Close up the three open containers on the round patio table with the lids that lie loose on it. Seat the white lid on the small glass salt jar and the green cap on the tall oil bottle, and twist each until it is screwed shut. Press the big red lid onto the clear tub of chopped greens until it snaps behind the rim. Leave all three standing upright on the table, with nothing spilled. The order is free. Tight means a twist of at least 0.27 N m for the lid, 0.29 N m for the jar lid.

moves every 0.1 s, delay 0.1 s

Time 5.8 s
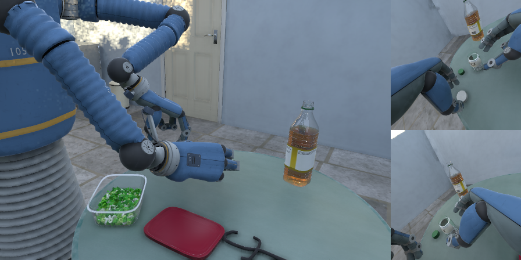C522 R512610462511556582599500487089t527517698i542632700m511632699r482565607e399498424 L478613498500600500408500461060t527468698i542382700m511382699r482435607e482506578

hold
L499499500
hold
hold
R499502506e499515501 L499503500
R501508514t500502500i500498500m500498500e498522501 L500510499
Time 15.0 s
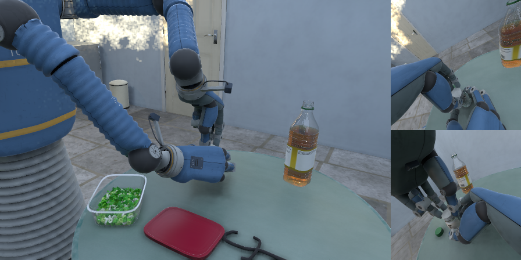C522 R514618474511556582599500487047t527537698i542610699m511611699r482568590e399506426 L514601476500600499460499408037t526458698i541396699m511394699r481431590e476489540

L498499500500534500500
L498499499500534500500
L498499500500534500500
L498499499500533500500e505492525
L498499500500533500500
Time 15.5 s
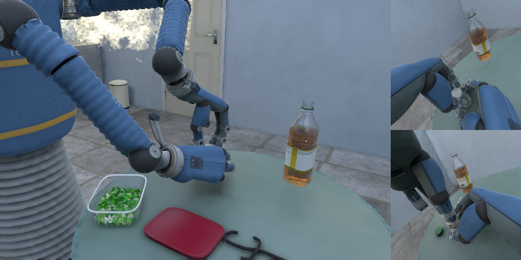C522 R514618474511556582599500487047t527537698i542610700m511611699r482568590e399506426 L514601476500600499421500439037t526458698i541396699m511394699r481431590e478481550

L498499500500533500500
L498499500500534500500
L498499500500534500500
L498499500499534500500e504497535
L498499500499533500500
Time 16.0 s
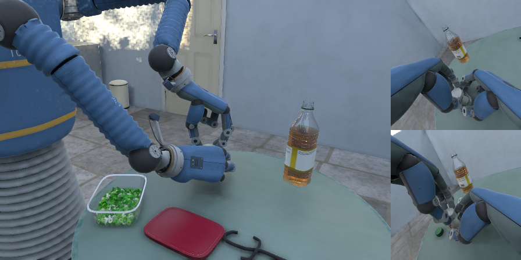C522 R514618474511556582599500487047t527537698i542610700m511611699r482568590e399506426 L514601476500600500401500484037t526458698i541396699m511394699r481431590e480476563

L498499501499533500500
L498499501499533500500
L498499501499533500500t502482496i499509498m500509497e500500535
L499499500499529500500t501494499i500503499m500503499
L499499500499524500500t500501500i500499500m500499500
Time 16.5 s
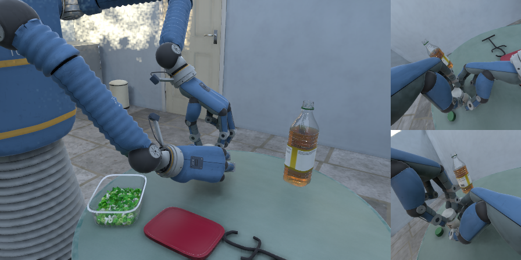C522 R514618474511556582599500487047t527537698i542610699m511611699r482568590e399507426 L514601476500600501405500532037t526458698i542396700m511394699r481431590e481472578

L499499500499515500500t500502500i500498500m500498500
Lt500503500i500497500m500497500
Lt500504500i500496500m500496500
Lt500505500i500493500m500493500r500503507
Lt500503500m500495500r501505510
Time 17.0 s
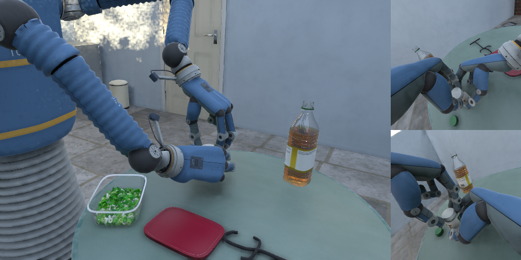C522 R514618474511556582599500487047t527537698i542610700m511611699r482568590e399506426 L514602476500600500412500548046t526463698i542391700m511390699r481431590e481472584

Lt500501500m500498500r501503512
Lr500501509
L499498500500499500500r500500506
L499498500500493500500
L499498500500486500500r500500502e502507486
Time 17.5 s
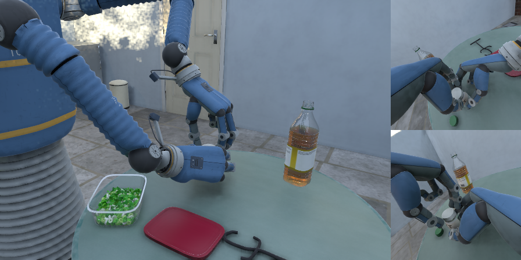C522 R514618474511556582599500487047t527537698i542610700m511611699r482568590e399506426 L514602476500600500412500547052t526465698i542386700m511386699r481436605e481472585

L498498499500478500500
L498499499500471500500
L498499499500468500500
L498499499501466500500e501512459
Rt501524495i498487498m500488496r499501500 L498498499501466500500
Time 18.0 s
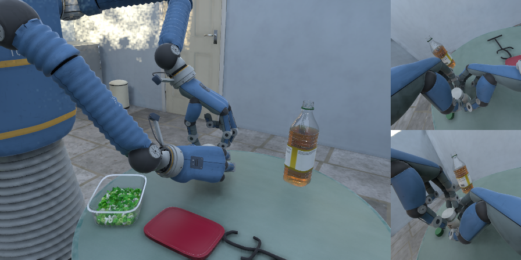C522 R514618474511556582599500487047t527537698i542610700m511611699r482568590e399506426 L514602476500600498401500514052t526465698i542386700m511386699r481436606e481474577

L498499500502466500500
L498499500501466500500
L499499500501466500500
R497498500 L499499500501466500500
L499498500501466500500
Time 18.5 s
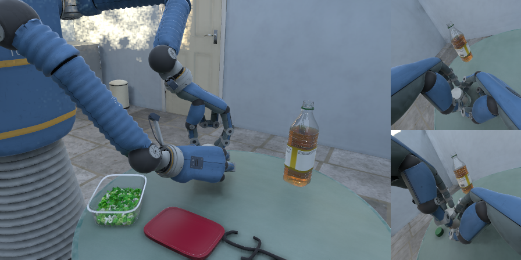C522 R514618474511556582599500487047t526537698i542610700m511611699r481569590e399506426 L514602476500600498406499465052t526465698i542386700m511386699r481436606e481477562

L498498499501466500500e494521462
L498499500501466500500
L498499499501467500500
L499499500501467500500
L499498500501467500500
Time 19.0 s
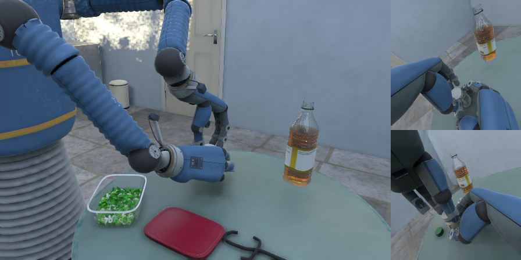C522 R514618474511556582599500487047t526537698i542610700m511611699r481569590e399506426 L514602476500600499435499424052t526464698i542386700m511386699r481436606e478483549

L498498500501466500500
L498498500500466500500
L498499500500467500500t500496500i500504500m500503500
L499500500500471500500t500488500i500511500m500511500
L499500501500477500500t500497500i500501500m500501500
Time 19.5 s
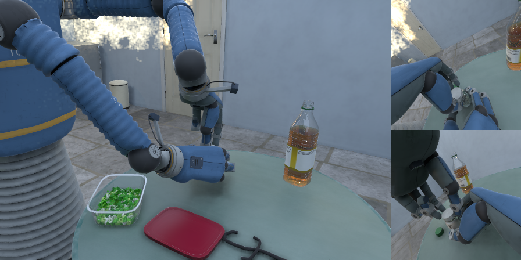C522 R514618474511556582599500487047t526537698i542610700m511611699r481569590e399506426 L514602476500600499479499402048t527462698i542389700m511388699r481436606e475490538

L498500501500486499500t501491498i499504499m500503499r500500497
Lt502483495i499506498m500507497r500500495
Lt502477494i499511498m500510497r500500495
Li499509498m500510497r500500495
L499498500500500500500t502479495i498510498m500511497r500500495
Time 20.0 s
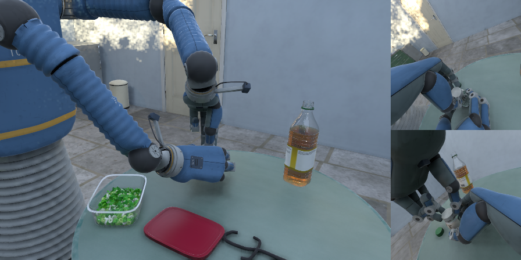C522 R514618474511556582599500487047t526537698i542610700m511611699r481569590e399506426 L514602476501600500495500400037t526456697i542394699m511391699r481435601e473494534

Lm500511497r500499495
Lr500499496
Lr500499496
Lt502481495i499508498m500510497r500499496
Lt501485497i499506499m500507498r500499496
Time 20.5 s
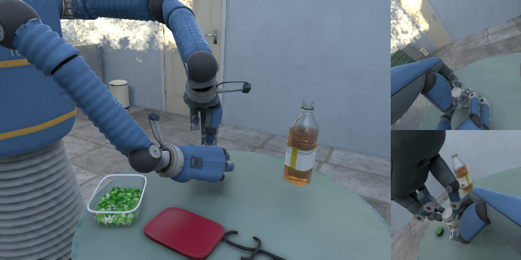C522 R514618474511556582599500487047t526537698i542610700m511611699r481569590e399506426 L515602476501600500496500400037t526456697i541394699m511392699r481434594e473494534

L498499500500504500500r500498497
L498499500500510500500r500498498
L498499500500518500500r500498499
L499499500500526500500t501483496i499508498m499509497
L499499500500531500500t502480495i499509497m499510497e506492516
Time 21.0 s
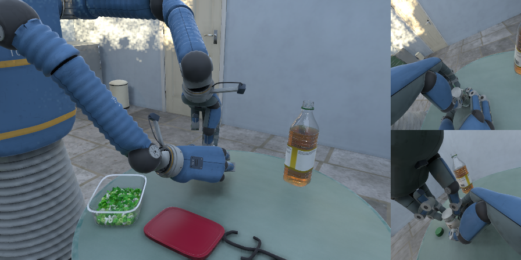C522 R514618474511556582599500487047t526537698i542610700m511611699r481569590e399506426 L514602476500600500483500401038t527456698i541394700m511392699r481431590e474493535

L499498501500533500500t502478494i499510497m500511496
L498499500500534500500
L498498500500534500500m500510497
L498499500500534500500
L498498500500533500500
